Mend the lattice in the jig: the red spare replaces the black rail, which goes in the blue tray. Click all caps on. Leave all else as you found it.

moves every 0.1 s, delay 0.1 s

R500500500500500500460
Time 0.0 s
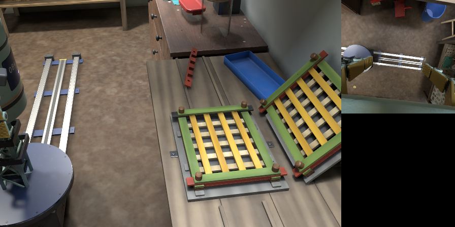C539 R414628362500600500513500401176e380450425

R503501503500500500460
R507502507500500500460
R515504515500500500460
R523506523500500500460
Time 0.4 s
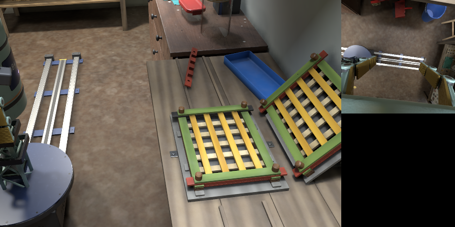C539 R416629364500600500513500401149e381450426

R531508530500500500460
R536509535500500500460
R537510537500500500460
R538510537500500499460
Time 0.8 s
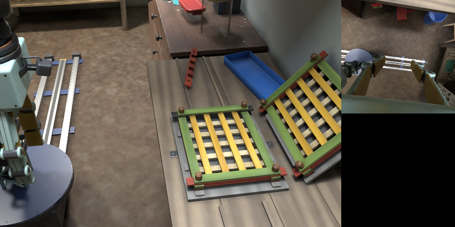C539 R430632377499600499513499401091e390450431

R538511537501499499460
R538511538501499499462
R538511537
R537510537
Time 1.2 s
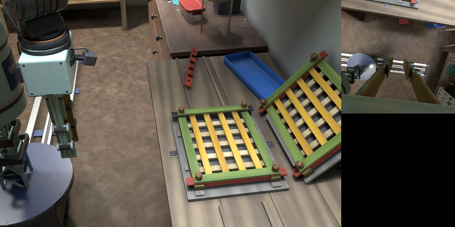C539 R446637393498600499513499401034e402452438

R538510537502500498500
R538510537
R538510537
R538511537
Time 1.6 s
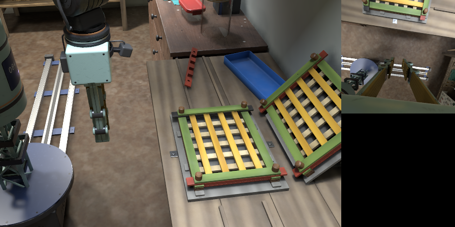C539 R462641409499600499513499401032e414455446

R538511537
R538511538
R538510538
R538511537
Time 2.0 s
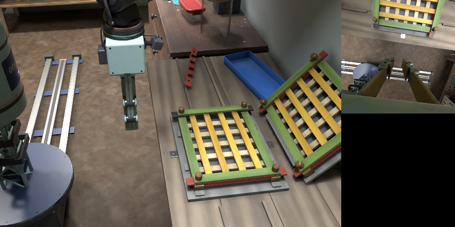C539 R478646425499600499513499401032e426459455

R538511537
R538510537
R539510537
R539511537
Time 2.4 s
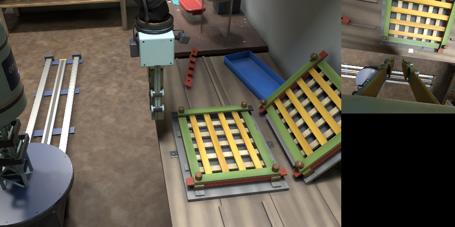C539 R494650441499600499513499401032e437464465

R536511536
R533509533
R525506525
R517505516
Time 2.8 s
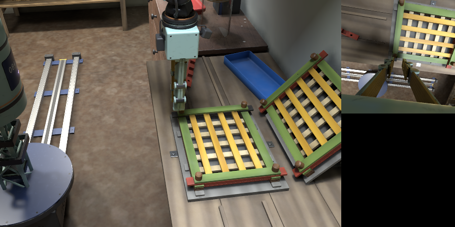C539 R508654455499600499513499401032e447470475

R509503508
hold
hold
R500500499
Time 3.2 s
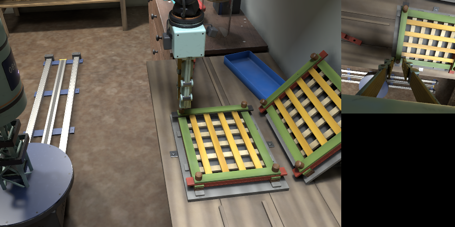C539 R512655458500600500513500401032e450472478

hold
R500501500
R500505500
R500510500
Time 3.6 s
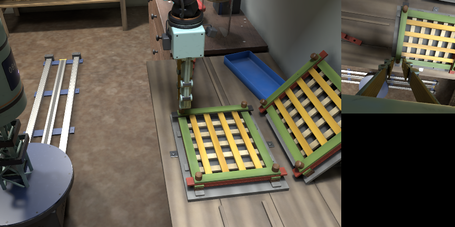C539 R512655458500600500513500401032e450472477

R500515501
R500516501
R500514500
R500510500
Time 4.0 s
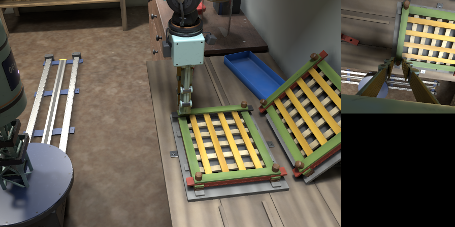C539 R512662459500600500513500401032e453475476

R500506500
hold
hold
R500499500500500500468
hold
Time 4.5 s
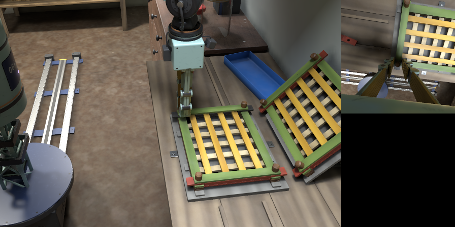C539 R512664459500600500513500401032e454477476

R500500500
hold
hold
hold
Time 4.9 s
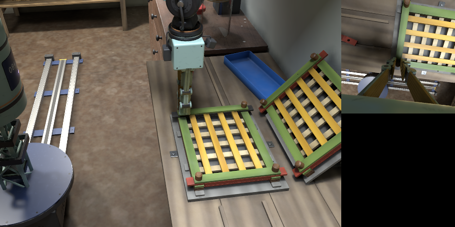C539 R512664459500600500513500401017e454477476

hold
hold
R501501500499500503500
R502501500499500507500
R503501501499500510500
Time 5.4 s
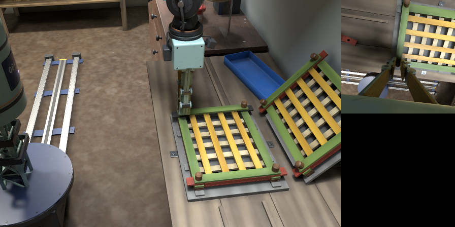C539 R512664459499600500513500401016e455478476

R503500500498500510500
R502500500498500509500
R502501500498500508500
hold
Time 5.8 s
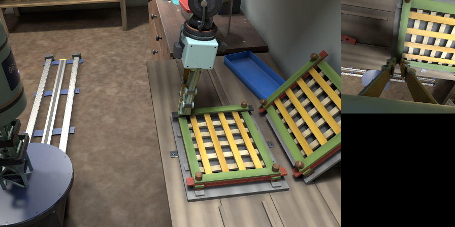C539 R513663459485599499513501401016e460484478

hold
R500500500
R500500500500500500500
hold
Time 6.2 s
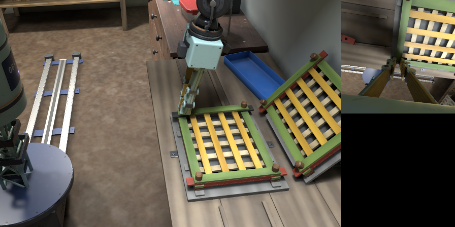C539 R513663459481598497513500401016e461485479

hold
R500498500500500498500
R499495500501500494500
R498490500502500490500
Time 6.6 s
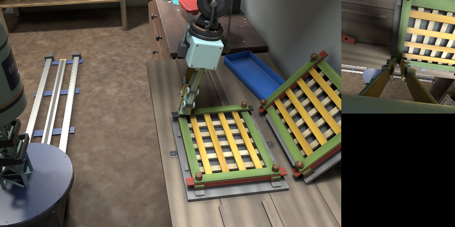C539 R513663459481598497513500401016e461485479

R497486499502500487500
R498487496502500489500
R499491491502500492500
R502498481
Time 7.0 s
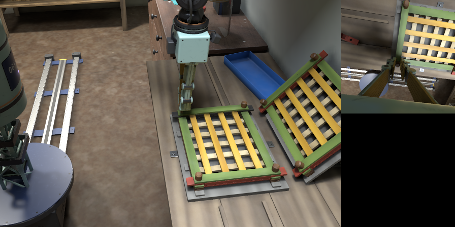C539 R512658458497600499513499401016e453475477

R502501474
R503506474
R503510478
R502514486
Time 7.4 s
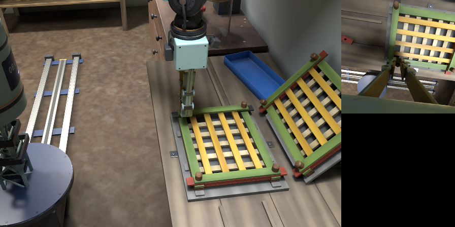C539 R513659449499600501513501401016e452476470

R501516493
R500514498
R499511500499500499500
R499507500
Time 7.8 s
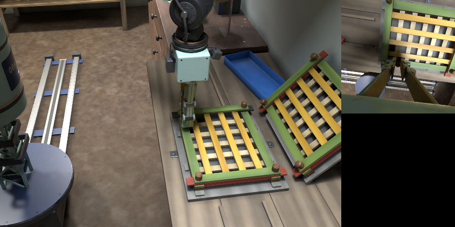C539 R513665445499600501513501401016e454481467

R500502500499500499515
hold
R500500500500500500500
hold
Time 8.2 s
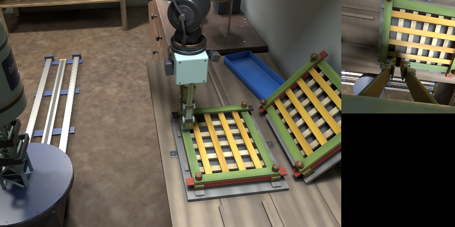C539 R513666445500600500513500401020e455481467

hold
hold
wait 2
R500494500
R501487500
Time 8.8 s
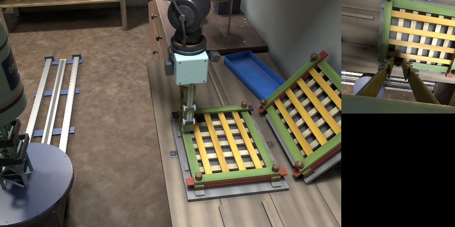C539 R513666445500600500513500401032e455482467

R501480501
R504478502
R512483505
R521492509
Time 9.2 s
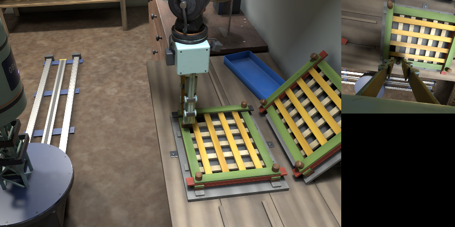C539 R515658445501600500513500401032e451477469

R534500515
R543500520
R549500522
R550500522
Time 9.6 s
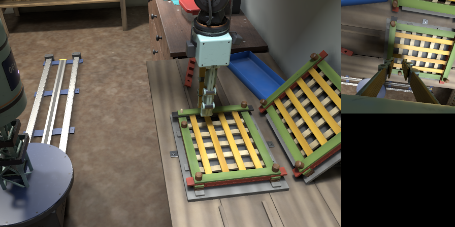C539 R530657452499600500513500401032e456481474

R550501522
R549502522
R542501518
R533502514
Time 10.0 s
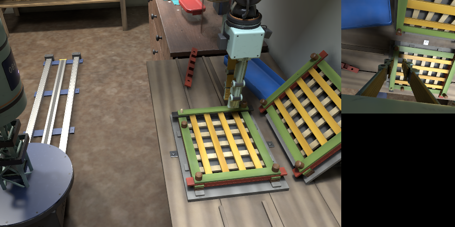C539 R550657461498600500513500401032e466491481

R520507508
R510514504
R503516501
R500514500
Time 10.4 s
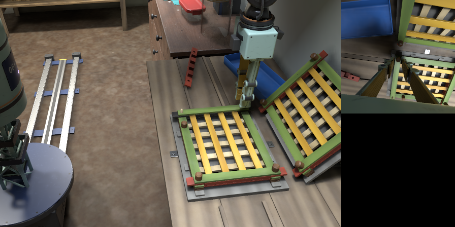C539 R558661465499600500513500401032e471499484

R499509500
hold
hold
hold
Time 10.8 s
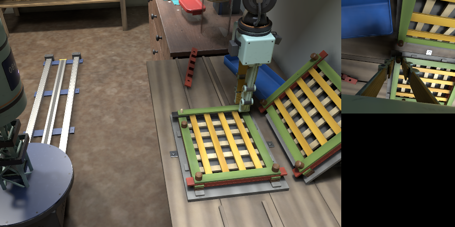C539 R558664465500600500513500401032e472500483

hold
R501500500500500500468
hold
R500500500
hold
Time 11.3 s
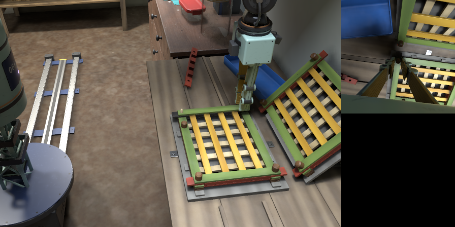C539 R558664465500600500513500401019e472500483

hold
hold
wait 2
R500500500501500497500
R499500500501500493500
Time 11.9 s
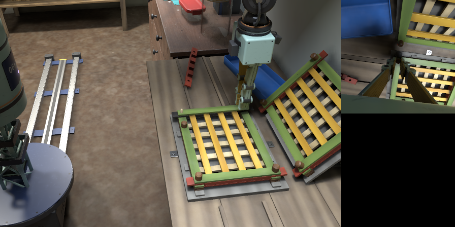C539 R558664465500600500513500401016e472500483

R498500500501500490500
R497500500502500490500
R497500500502500491500
R497500499502500492500
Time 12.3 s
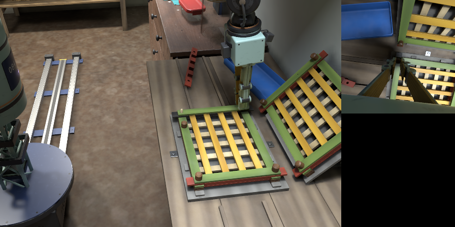C539 R557664465512599501513499401016e468494482

R498500499
hold
R500501500500500501500
hold
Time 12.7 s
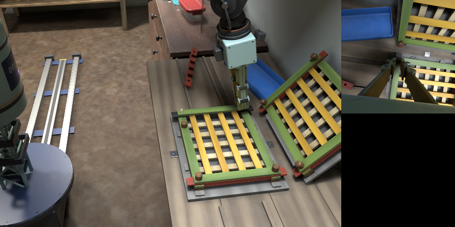C539 R557663465520598503513500401016e465491480

hold
R500498500500500502500
R501495501500500506500
R503490501499500510500
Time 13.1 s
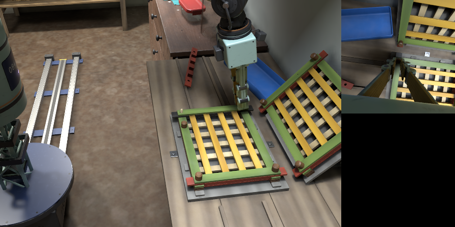C539 R557663465519598503513500401016e466491481

R503487500498500513500
R503488496498500512500
R503493491498500508500
R504499482499500504500
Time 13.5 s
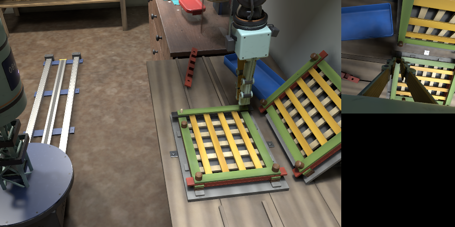C539 R558658464504600501513501401016e469495482

R504502474
R504506473
R503510478
R503514487
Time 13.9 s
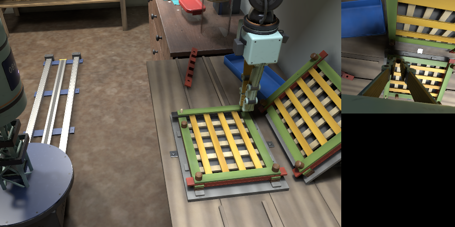C539 R559659455500600501513501401016e471500477

R501516493
R500515497
R500511499
R500506500
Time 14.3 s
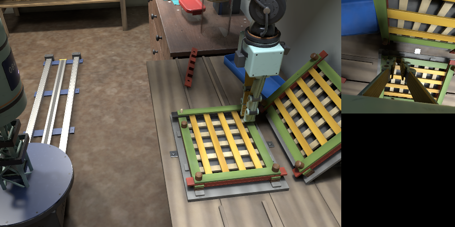C539 R560665451500600501513501401016e472505475

R500502500500500500515
R500500500
hold
hold
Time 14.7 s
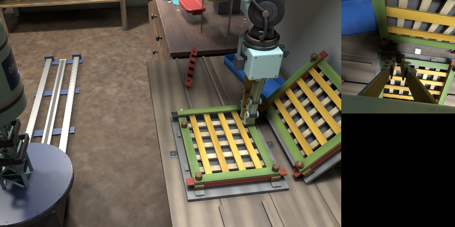C539 R560666451500600500513500401026e473506475

hold
hold
R500493500
R499486501500500500504
R495483502
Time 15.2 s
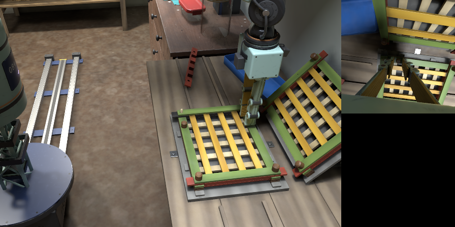C539 R560665451500600500513500401032e473505475

R490486504
R478493509
R466497515
R457499518
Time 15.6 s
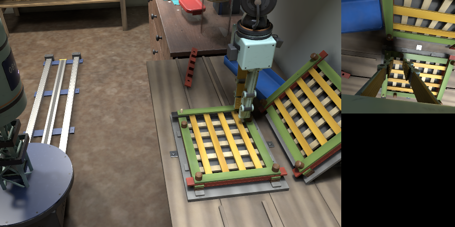C539 R553660454501600500513500401036e469498476

R456500518
R464503515
R476508511500500502500
R488512506
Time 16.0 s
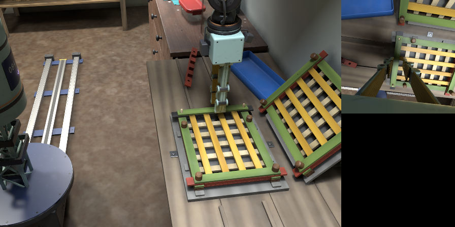C539 R537661461502600500513499401036e462486480

R495513502
R499509500
hold
hold
